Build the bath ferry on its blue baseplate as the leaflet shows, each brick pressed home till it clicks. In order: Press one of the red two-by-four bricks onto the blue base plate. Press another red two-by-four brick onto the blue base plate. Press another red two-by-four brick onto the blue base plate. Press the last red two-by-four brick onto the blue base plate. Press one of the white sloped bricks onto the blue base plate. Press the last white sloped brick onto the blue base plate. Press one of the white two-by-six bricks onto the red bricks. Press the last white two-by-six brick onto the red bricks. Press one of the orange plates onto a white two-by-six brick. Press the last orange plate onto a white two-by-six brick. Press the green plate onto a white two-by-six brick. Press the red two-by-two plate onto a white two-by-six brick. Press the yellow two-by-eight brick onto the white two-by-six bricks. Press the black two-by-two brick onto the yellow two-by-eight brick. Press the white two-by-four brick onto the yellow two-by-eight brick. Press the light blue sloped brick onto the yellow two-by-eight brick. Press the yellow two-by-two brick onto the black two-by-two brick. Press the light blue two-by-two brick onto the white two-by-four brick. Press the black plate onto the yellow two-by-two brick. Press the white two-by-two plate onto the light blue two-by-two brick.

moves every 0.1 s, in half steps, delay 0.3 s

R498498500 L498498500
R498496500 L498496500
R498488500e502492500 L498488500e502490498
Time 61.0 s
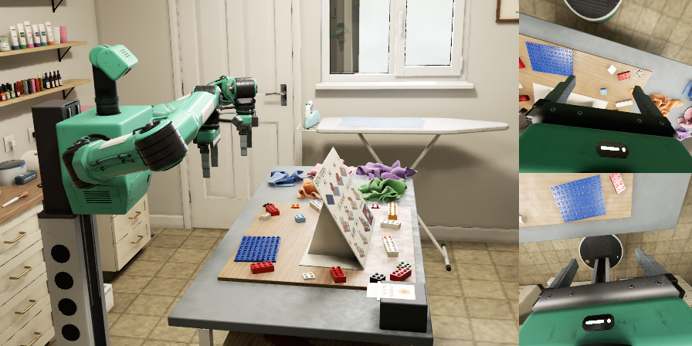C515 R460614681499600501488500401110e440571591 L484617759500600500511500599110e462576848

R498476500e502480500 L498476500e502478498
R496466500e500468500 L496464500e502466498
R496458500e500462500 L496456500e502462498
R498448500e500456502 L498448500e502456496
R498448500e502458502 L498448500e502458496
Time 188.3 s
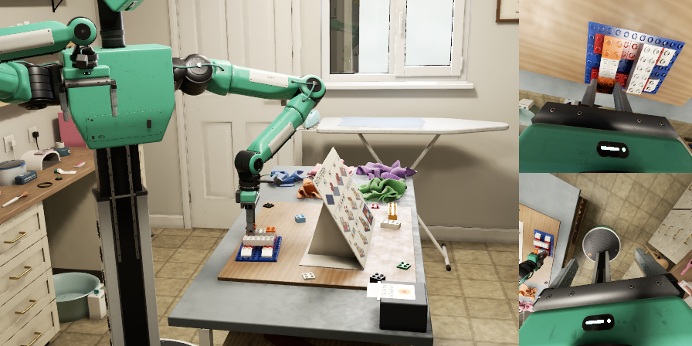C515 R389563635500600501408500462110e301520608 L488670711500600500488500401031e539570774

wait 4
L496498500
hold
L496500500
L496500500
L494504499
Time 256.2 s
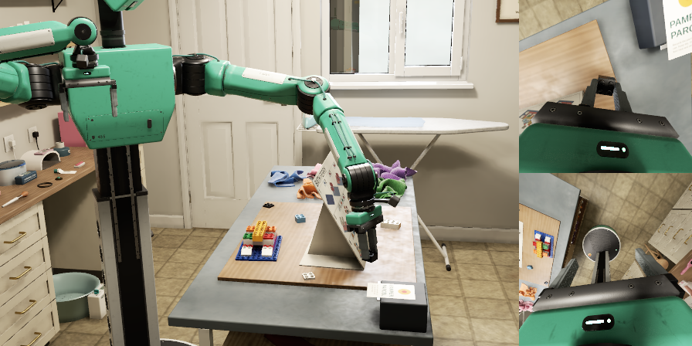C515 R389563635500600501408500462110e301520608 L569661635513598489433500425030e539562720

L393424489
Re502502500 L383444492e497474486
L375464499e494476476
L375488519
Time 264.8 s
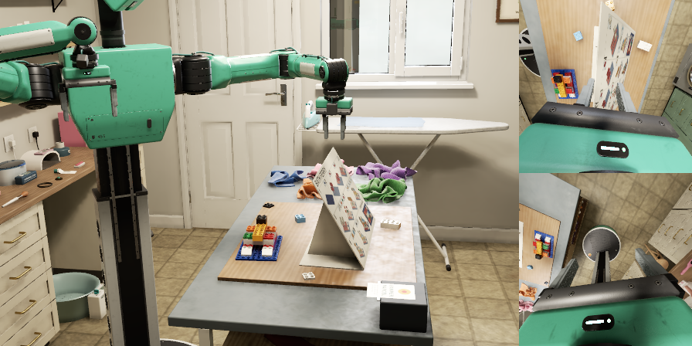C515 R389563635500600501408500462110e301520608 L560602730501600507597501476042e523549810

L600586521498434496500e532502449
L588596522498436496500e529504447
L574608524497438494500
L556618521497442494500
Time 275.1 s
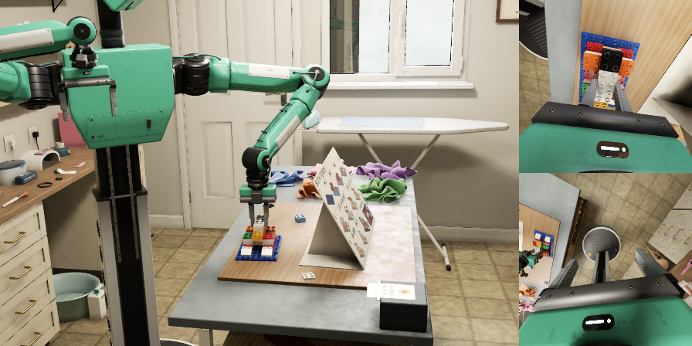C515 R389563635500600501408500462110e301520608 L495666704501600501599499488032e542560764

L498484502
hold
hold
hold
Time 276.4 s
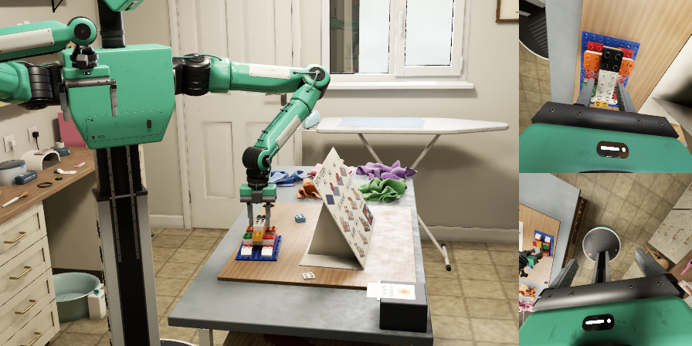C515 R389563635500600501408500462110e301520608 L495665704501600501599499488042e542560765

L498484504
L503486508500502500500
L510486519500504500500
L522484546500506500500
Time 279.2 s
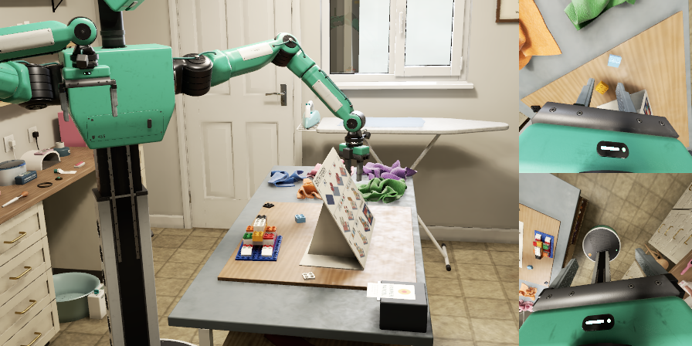C515 R389563635500600501408500462110e300520608 L584658793499600499565500424042e521538812

L496516502
hold
hold
hold
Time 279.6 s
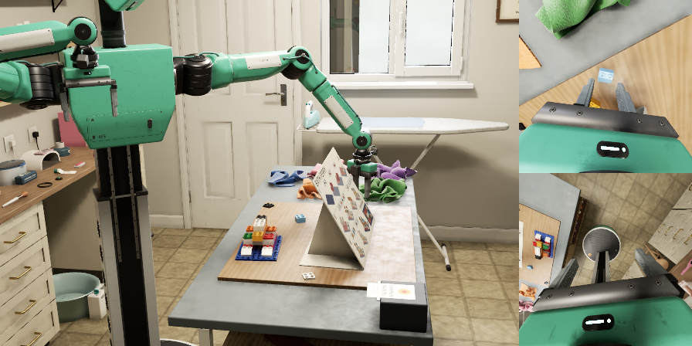C515 R389563635500600501408500462110e300520608 L589672792500600500565500424042e529547801

hold
L496498500
L496504500500502500500
L496514502
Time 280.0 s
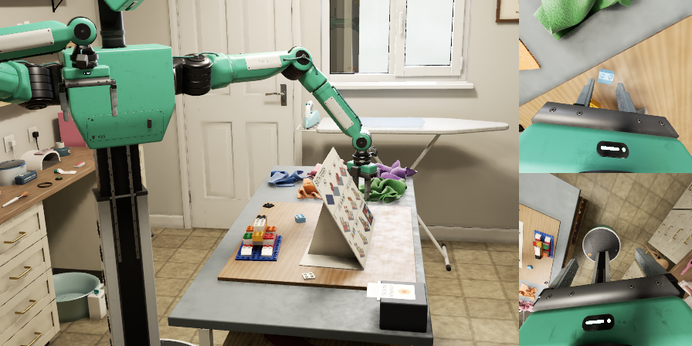C515 R389563635500600501408500462110e300520608 L589673792500600500565500424042e529547801

L498524500500502500500e519512466
L498530500e524514458
L498528500e521514460
L498518502e515512471
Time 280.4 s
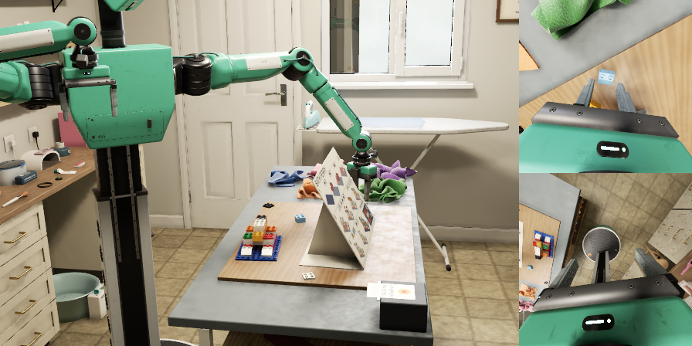C515 R389563635500600501408500462110e300520608 L589675792500600500564500423042e530548799

L498508502
L496500502
hold
hold
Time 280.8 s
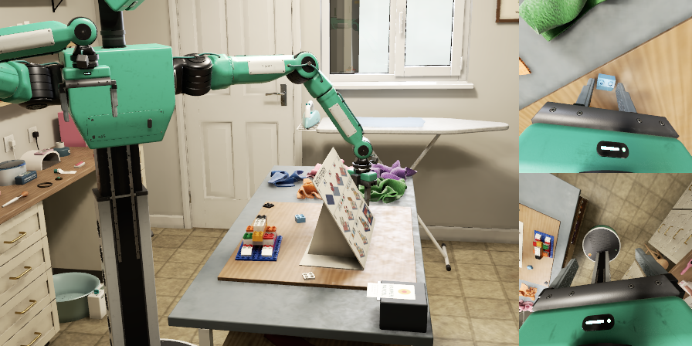C515 R389563635500600501408500462110e300520608 L589680792500600500564500423042e534551792

L498498500500500500479
hold
hold
hold
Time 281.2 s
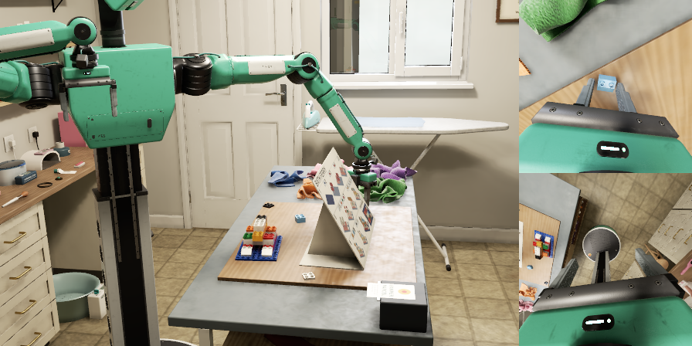C515 R389563635500600501408500462110e300520608 L589681792500600500564500423042e534551791

L496494502
L496482502
L496472500
L496470500
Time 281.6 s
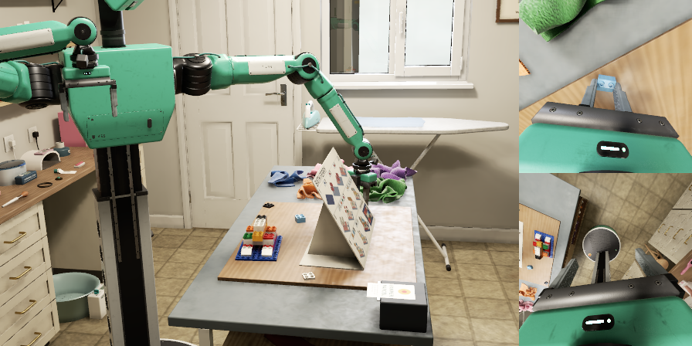C515 R389563635500600501408500462110e300520608 L589681792500600500564500423030e535551791

L498474500
Re504500500 L496480500e497488506
L494482499
L479474494
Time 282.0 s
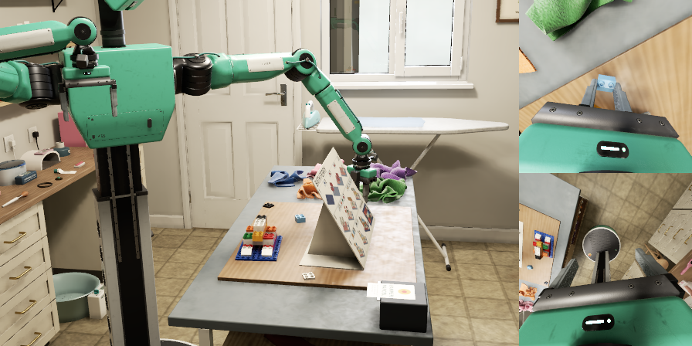C515 R389563635500600501408500462110e300520608 L589676792500600500564500423030e532548796

L461460489
L431442492500496500500
L409428498500492500500
L392426509498490500500
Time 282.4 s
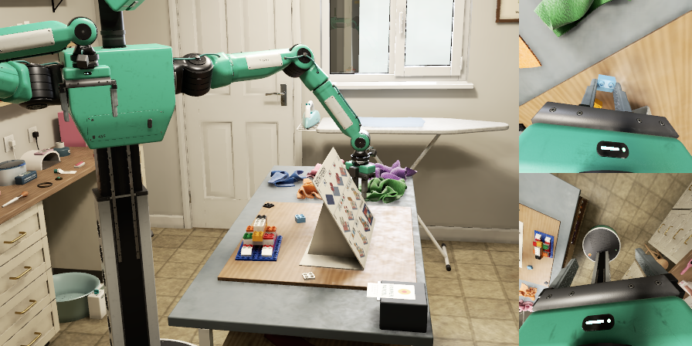C515 R390563635500600501408500462110e300520608 L587672791500600500564500423030e530545799

L385434518498486502500
L378444511498482502500
L375456493500482502500e466416499
L378468463500482502500
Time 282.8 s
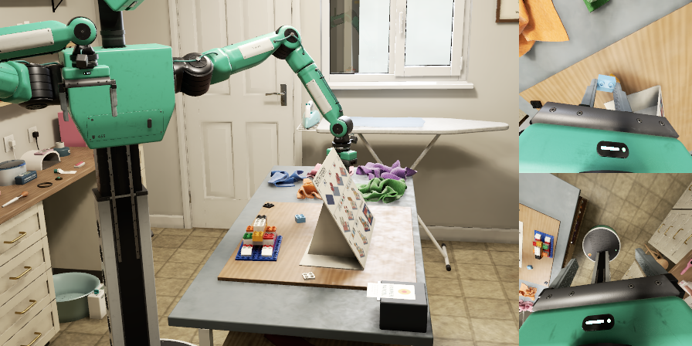C515 R389563635500600501408500462110e300520608 L568657792501600500568500427030e520529811

L388478434500480502500
L400488412498478502500e524468450
L411496399498478502500e522498472
L422500390500478500500e516530501
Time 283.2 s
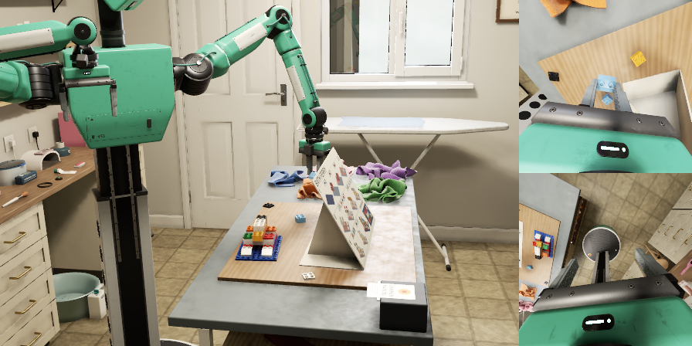C515 R389563635500600501408500462110e301520608 L543649787500600500577500436030e512511811

L430502388500478500500e521554508
L436504385500478500500e532568501
L441504381498478500500e541580488
L443506377500478500500
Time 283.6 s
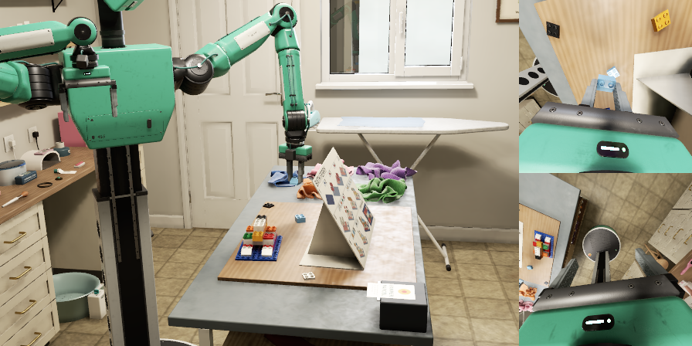C515 R389563635500600501408500462110e301520608 L525648765500600500586500449030e516509805

L443506377500478500500
L443508379500478500500
L445508380498480500500
L447510378498482500500
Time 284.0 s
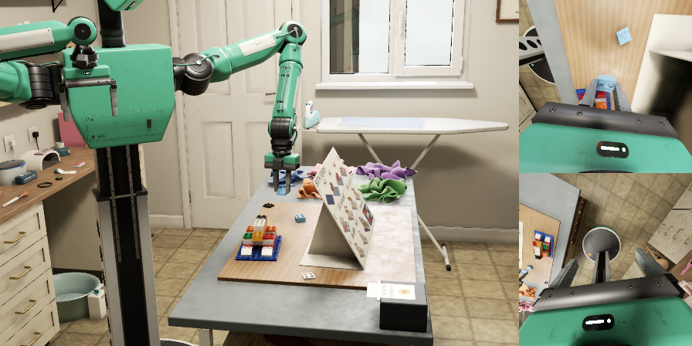C515 R389563635500600501408500462110e301520608 L513650739499600500593501463030e525526803

L449512378500482498500
L451514382500484498500
L456516389498486500500
L462516413498490500500
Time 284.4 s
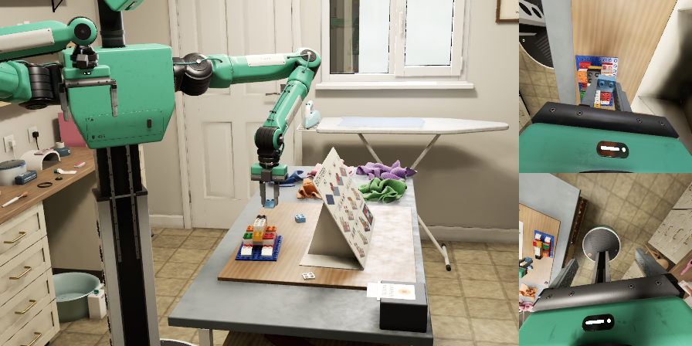C515 R389563635500600501408500462110e301520608 L502652713499600500597500477030e536548788

L473518440500492500500e504548429
L486526473
L494530497
L497522506
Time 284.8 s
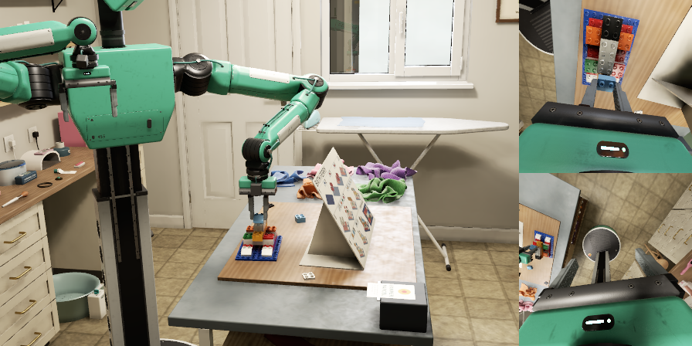C515 R389563635500600501408500462110e301520608 L494656691500600500599500486030e540568767

L499510506
hold
hold
hold
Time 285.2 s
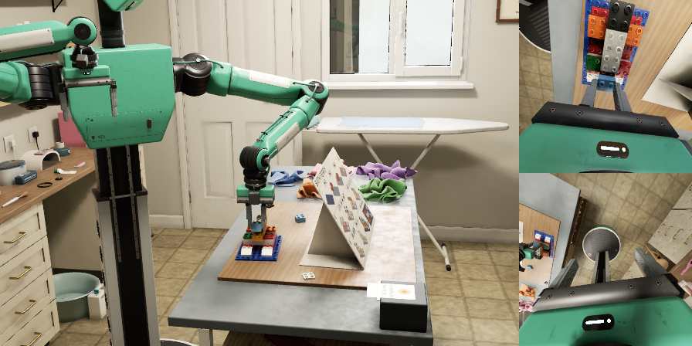C515 R389563635500600501408500462110e301520608 L493661690500600500599500487030e540572761

hold
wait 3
L498500502
hold
hold
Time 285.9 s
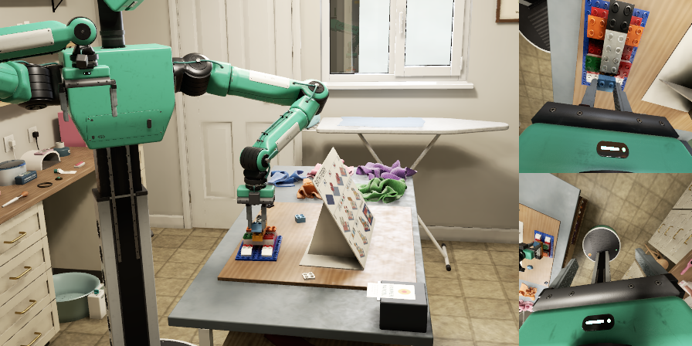C515 R389563635500600501408500462110e301520608 L493662690500600500599500487030e540572762

hold
L499500506
L499502510
L499506510
L499508508
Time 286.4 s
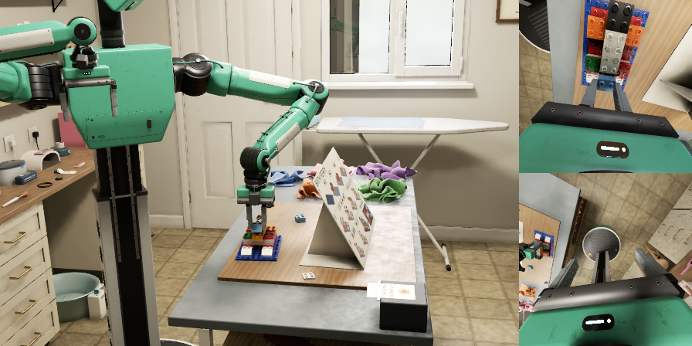C515 R389563635500600501408500462110e301520608 L493662690500600500599500487030e540572762

L498510504
L498508502
L498504502500500498500
hold
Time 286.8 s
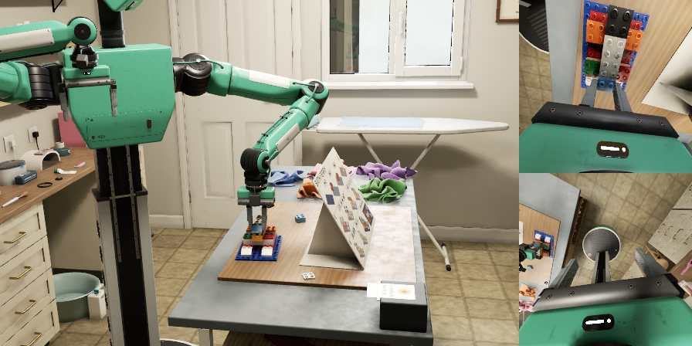C515 R389563635500600501408500462110e301520608 L493664692500600500599500487030e540572763

hold
hold
hold
L498500502502500500500
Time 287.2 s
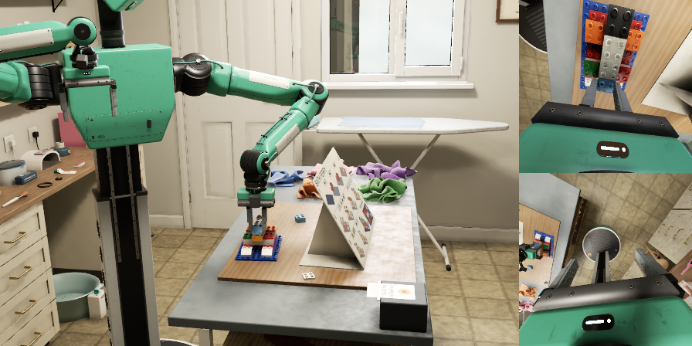C515 R389563635500600501408500462110e301520608 L493664692501600500599499487030e540573762

L498500502504500498500
hold
L498504502
L498514502
L498524502
L498526502
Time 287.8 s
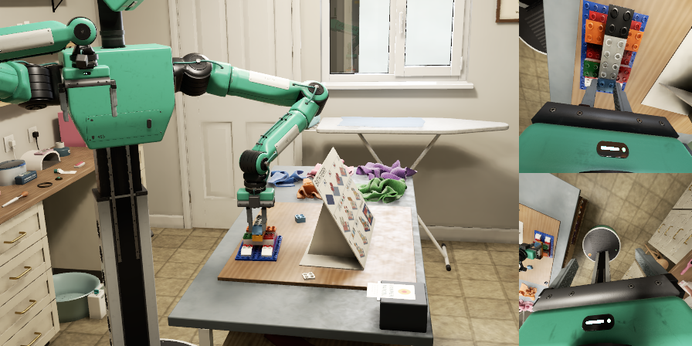C515 R389563635500600501408500462110e301520608 L493664692502600501599499487030e540573761

hold
L496508502
L498492502
L498488502
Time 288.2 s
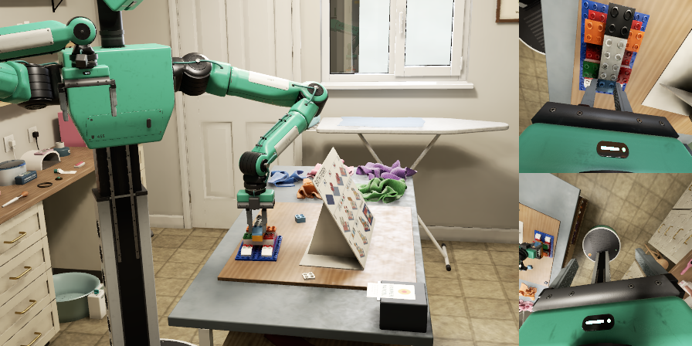C515 R389563635500600501408500462110e301520608 L493666692502600501599498487032e540574761

hold
L496494502
hold
hold
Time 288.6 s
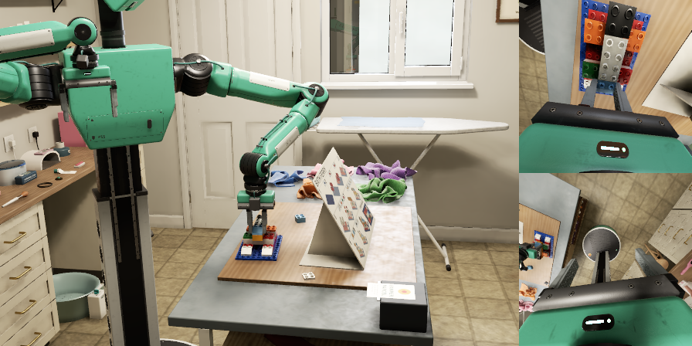C515 R389563635500600501408500462110e301520608 L493666692501600501599499487031e540574761

L498498500500500500511
hold
hold
hold
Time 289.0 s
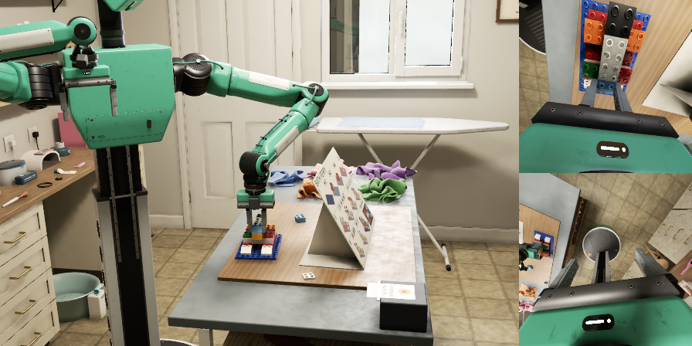C515 R389563635500600501408500462110e301520608 L493666692501600501599499487031e540574761

L498496502
L498484500
L498474500498500502500
L501472508
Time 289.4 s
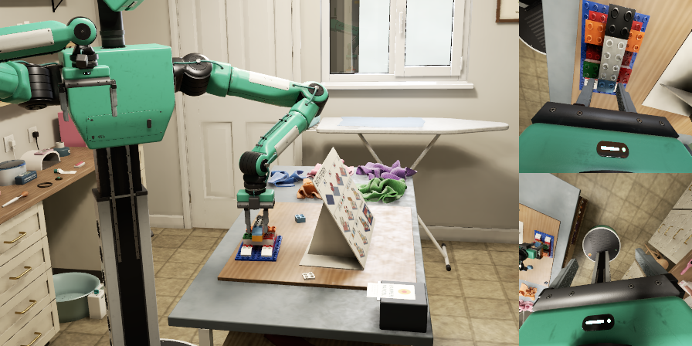C515 R389563635500600501408500462110e301520608 L493665692501600501599499487042e540574761

L506474522
L516476549
L525480574
L535480599
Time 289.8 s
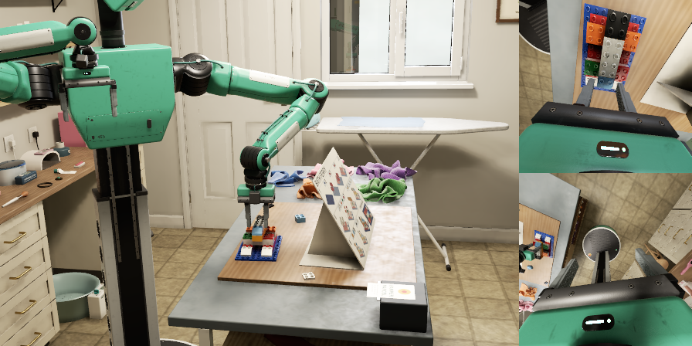C515 R389563635500600501408500462110e301520608 L494661693500600500599500487042e540572763

L542480615
L545480623
L545480621
L547482620500506500500
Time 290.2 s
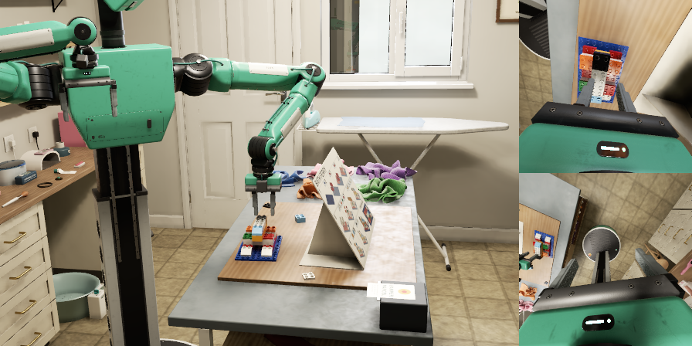C515 R389563635500600501408500462110e301520608 L500656709500600500599500487042e539559777

L547484620500516500500e448398567
L551486620500530500500
L551488618500542500500
L553490620500552500500
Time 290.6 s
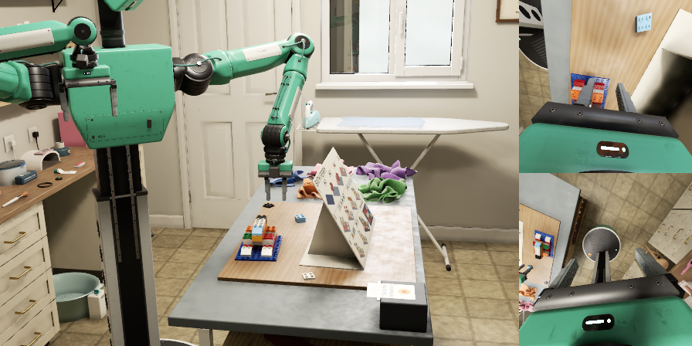C515 R389563635500600501408500462110e301520608 L510653735500600500599500484042e531536796

L554492616500556500500
L556496606500556500500e493442468
L553500596500552500500
L551504582500548500500
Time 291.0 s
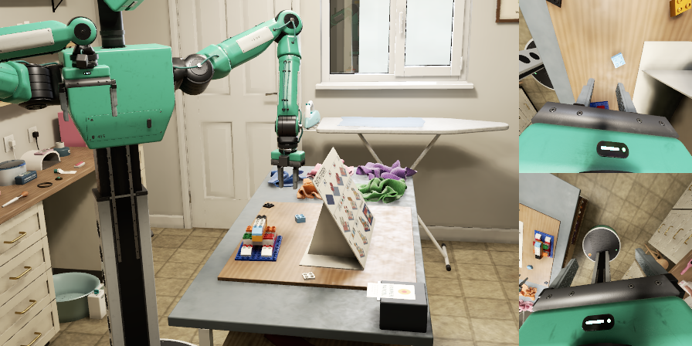C515 R389563635500600501408500462110e301520608 L522651761500600500588500453042e521515803

L552510566500542498500e512500481
L551514554500538498500e488524543
L553518550500538500500
L570534540500544500500
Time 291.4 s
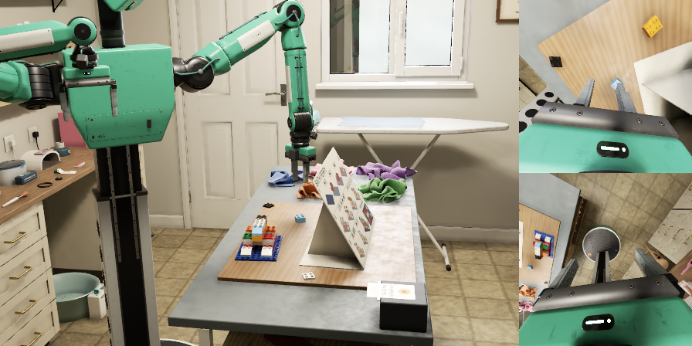C515 R389563635500600501408500462110e301520608 L533651780500600500566500425042e522505793

L588550522500548500500
L592556496500546500500
L582552477502538498500
L567544468502524498500
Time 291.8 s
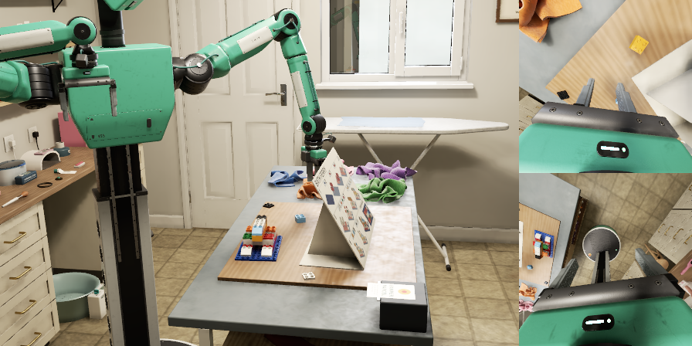C515 R389563636500600501408501462110e300520608 L547657789500600499541500409042e520514804

L553534469500512498500
L536526477500504498500
L521518486
L509512493
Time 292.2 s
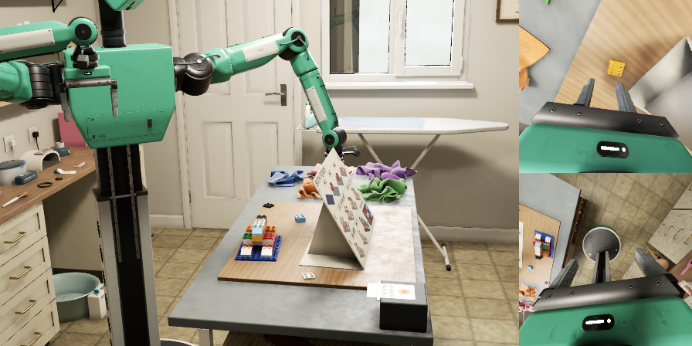C515 R390563635500600501408500462110e300520608 L565669784499600500519500402042e525530804

L500506498
L498502500
hold
hold
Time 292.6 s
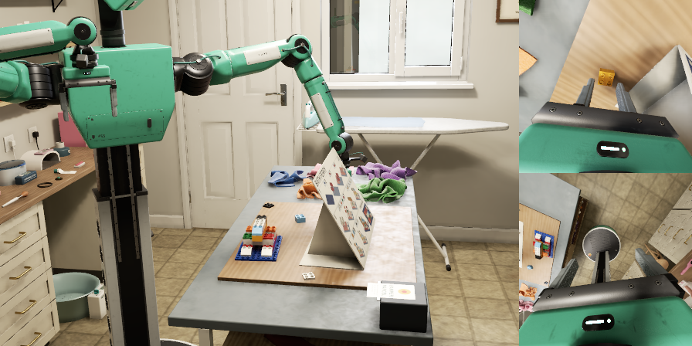C515 R389563635500600501408500462110e300520608 L569673781500600500518500402042e529536800

hold
L498504502
L498514502
L498524500
L498530500
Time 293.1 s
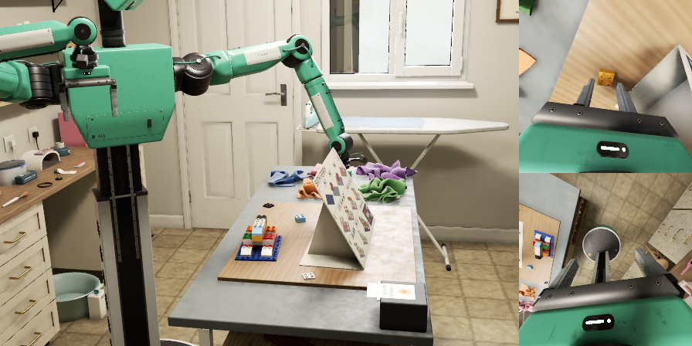C515 R389563635500600501408500462110e300520608 L569673781500600500518500402042e529536800

L500526500
L498518500
L498508502
hold
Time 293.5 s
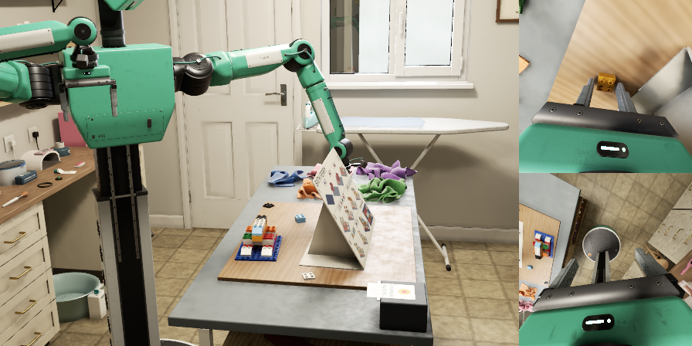C515 R389563635500600501408500462110e300520608 L569679781500600500518500402042e531540797

hold
hold
L498498500500500500479
hold
hold
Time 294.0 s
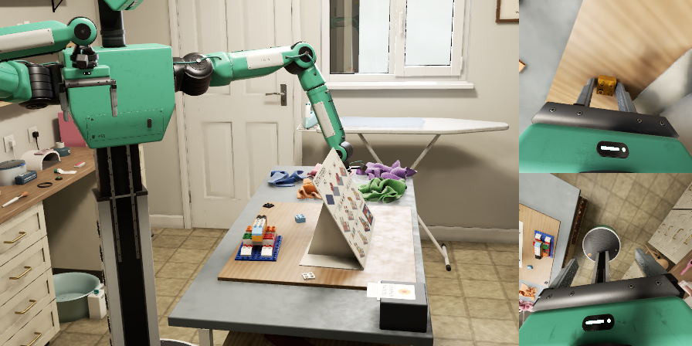C515 R389563635500600501408500462110e300520608 L569681781500600500518500402042e532542796

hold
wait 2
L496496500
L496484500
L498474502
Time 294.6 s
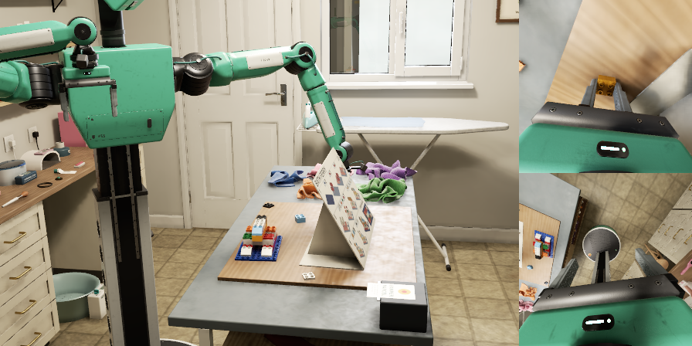C515 R389563635500600501408500462110e300520608 L569681781500600500518500402031e532542796

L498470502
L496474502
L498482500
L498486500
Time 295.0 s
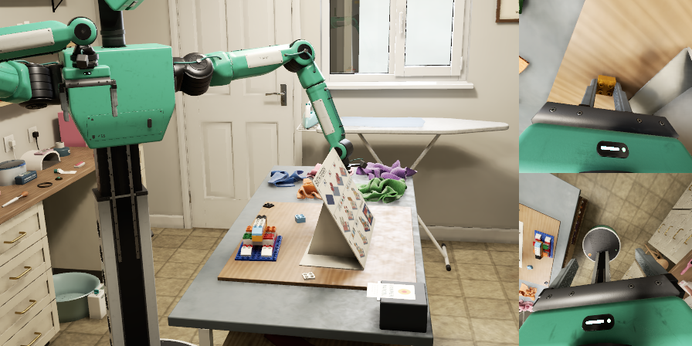C515 R389563635500600501408500462110e300520608 L569678781500600500518500402030e531540797

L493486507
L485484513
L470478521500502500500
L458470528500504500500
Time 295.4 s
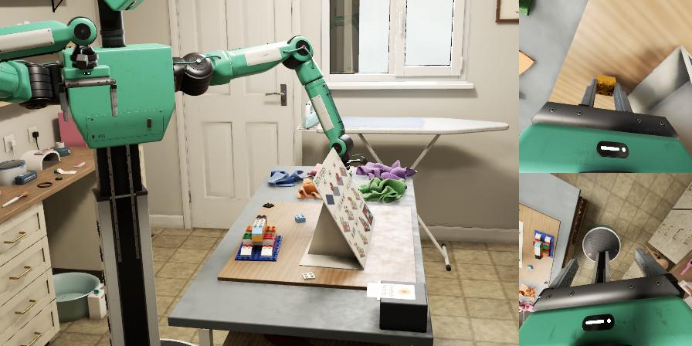C515 R389563635500600501408500462110e300520608 L569674781500600500518500402031e530538799

L445466531500504500500
L432466528500504500500
L413466518500506500500
L400468507500508502500
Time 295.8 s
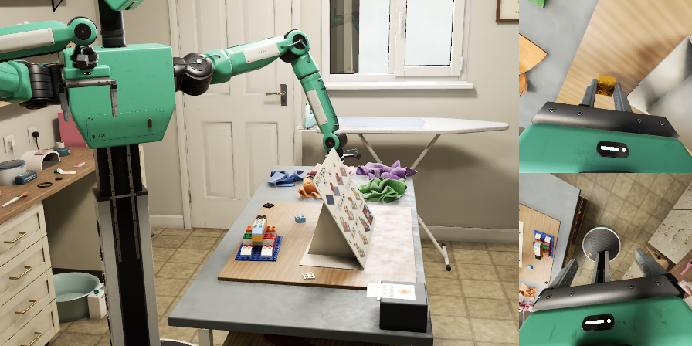C515 R389563635500600501408500462110e300520608 L563669786500600500517500401030e527532803

L401474489500508502500
L407480472498506500500
L410484456498508502500e497482492
L410484436500510502500e479504532
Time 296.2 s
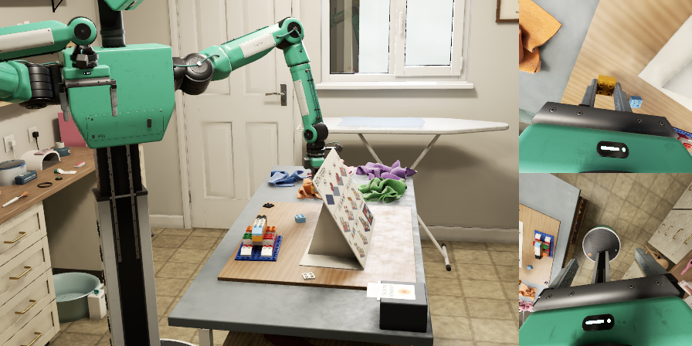C515 R389563635500600501408500462110e300520608 L544663789500600501512501401030e522521805

L412484415500510498500
L417486401500510498500
L426486390500512500500
L437488383500512500500e527556490
